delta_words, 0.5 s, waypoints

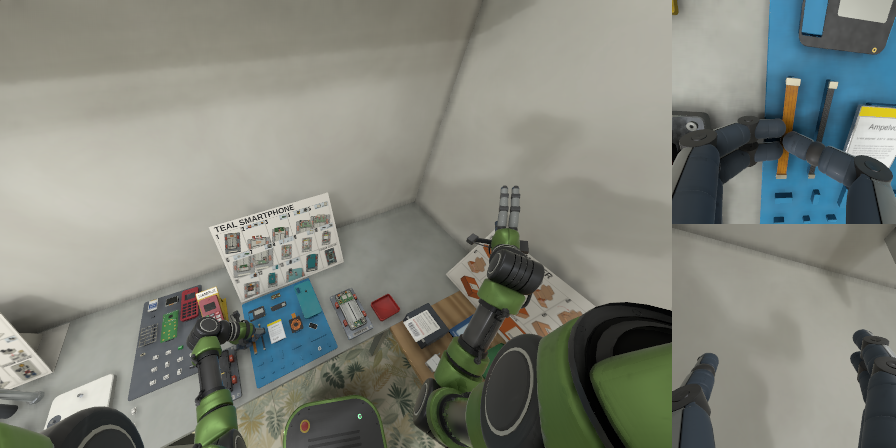R 470 433 457, 34 -20 92, -33 -94 -8, 126, tips 0 -75 146, 12 74 147, -12 74 147. L -322 946 260, 8 100 4, 90 -9 42, 0, tips 0 8 130, 12 -7 131, -12 -8 131. Base. Camera 1707, 0 73 68, 100 0 0

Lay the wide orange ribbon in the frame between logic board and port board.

R right 0 tipaway 0t500500500i500500500m500500500 L up 19t500499498i500503498m500503498 B500500500
